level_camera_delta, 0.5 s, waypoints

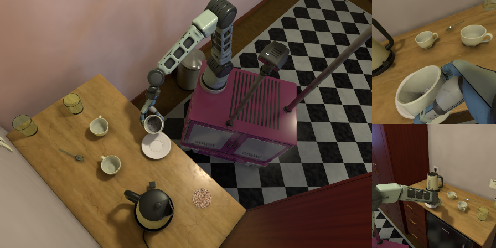R -22 1047 509, 49 60 -63, -87 34 -35, 81, tips 12 -8 104, 17 86 105, 3 85 105, -10 83 102, -23 77 91. Camera 1151, 12 89 44, 99 -13 0

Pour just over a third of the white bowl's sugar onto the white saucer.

R545502479524513479486t503556495i500471503m500479499r500491501l500502499
